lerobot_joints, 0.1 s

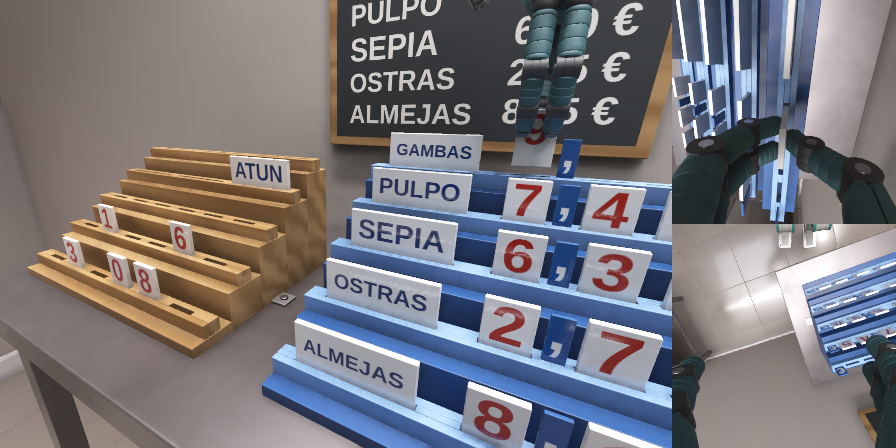R joints 123 53 -67 80 118 -115 -27, 423 -121 416, 0 0 -100, 0 100 0, 126, tips 0 -75 146, 12 74 147, -12 74 147. L joints 110 48 -89 68 -67 92 59, 544 159 217, -6 -2 -100, 95 29 -6, 0, tips 0 7 145, 12 -8 146, -12 -9 146. Torso joints 483. Base. Head 45 19. Camera 175 66 222, 67 67 -32, 71 -71 0
{"right_j1.pos": 122.6, "right_j2.pos": 53.1, "right_j3.pos": -66.5, "right_j4.pos": 80.3, "right_j5.pos": 118.1, "right_j6.pos": -114.6, "right_j7.pos": -26.9, "right_grip.pos": 100, "right_thumb_x.pos": 0.0, "right_thumb_y.pos": -74.9, "right_thumb_z.pos": 145.6, "right_index_x.pos": 11.5, "right_index_y.pos": 73.6, "right_index_z.pos": 146.7, "right_middle_x.pos": -11.5, "right_middle_y.pos": 73.6, "right_middle_z.pos": 146.7, "left_j1.pos": 110.4, "left_j2.pos": 48.4, "left_j3.pos": -88.9, "left_j4.pos": 68.4, "left_j5.pos": -66.5, "left_j6.pos": 91.9, "left_j7.pos": 58.6, "left_grip.pos": 0, "left_thumb_x.pos": 0.0, "left_thumb_y.pos": 7.2, "left_thumb_z.pos": 144.6, "left_index_x.pos": 11.5, "left_index_y.pos": -8.0, "left_index_z.pos": 146.1, "left_middle_x.pos": -11.5, "left_middle_y.pos": -8.5, "left_middle_z.pos": 146.0, "t1.pos": 483.1, "forward.pos": 0.0, "left.pos": 0.0, "turn_left.pos": 0.0, "pan.pos": 44.9, "tilt.pos": 18.6}

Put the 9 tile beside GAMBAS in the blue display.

{"right_j1.pos": 122.6, "right_j2.pos": 53.0, "right_j3.pos": -66.5, "right_j4.pos": 80.2, "right_j5.pos": 118.1, "right_j6.pos": -114.6, "right_j7.pos": -27.0, "right_grip.pos": 100, "right_thumb_x.pos": 0.0, "right_thumb_y.pos": -74.9, "right_thumb_z.pos": 145.6, "right_index_x.pos": 11.5, "right_index_y.pos": 73.6, "right_index_z.pos": 146.8, "right_middle_x.pos": -11.5, "right_middle_y.pos": 73.6, "right_middle_z.pos": 146.8, "left_j1.pos": 109.2, "left_j2.pos": 48.4, "left_j3.pos": -89.2, "left_j4.pos": 69.3, "left_j5.pos": -67.1, "left_j6.pos": 90.4, "left_j7.pos": 59.0, "left_grip.pos": 0, "left_thumb_x.pos": 0.0, "left_thumb_y.pos": -20.8, "left_thumb_z.pos": 126.5, "left_index_x.pos": 11.5, "left_index_y.pos": 15.2, "left_index_z.pos": 133.0, "left_middle_x.pos": -11.5, "left_middle_y.pos": 15.4, "left_middle_z.pos": 133.1, "t1.pos": 483.2, "forward.pos": -0.1, "left.pos": 0.1, "turn_left.pos": 0.0, "pan.pos": 44.9, "tilt.pos": 18.6}
